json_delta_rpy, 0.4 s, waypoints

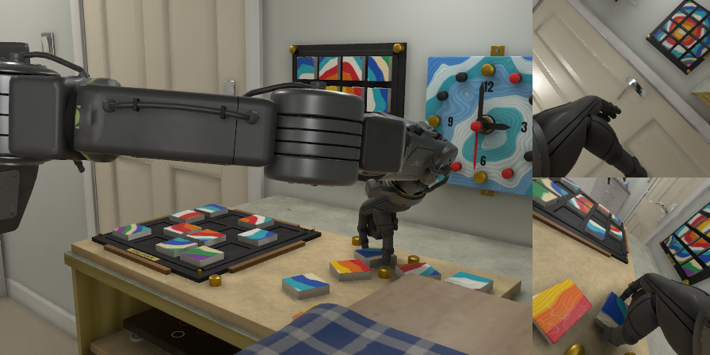R 571 -338 34, 0 0 -100, 44 90 0, 31, tips 13 9 105, 13 68 105, 5 37 62, -8 34 55, -18 33 50. L 500 379 130, 71 0 -71, -71 0 -71, 81, tips 13 10 103, 18 -89 104, 3 -90 105, -11 -90 102, -24 -88 86. Base. Camera -187 -801 344, 72 66 -21, 68 -74 -1

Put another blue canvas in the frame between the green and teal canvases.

{"right": {"position": {"x": -0.4, "y": -0.1, "z": 10.1}, "grip": 0.19, "thumb": {"thumb_x": 1.1, "thumb_y": 13.5, "thumb_z": -1.1}, "index": {"index_x": 1.1, "index_y": -13.6, "index_z": -2.0}, "middle": {"middle_x": 0.0, "middle_y": 0.0, "middle_z": -4.3}, "ring": {"ring_x": 0.0, "ring_y": 0.0, "ring_z": -3.0}, "little": {"little_x": 0.4, "little_y": 0.5, "little_z": -3.0}}, "left": {"position": {"x": -0.1, "y": 0.0, "z": 0.0}}}
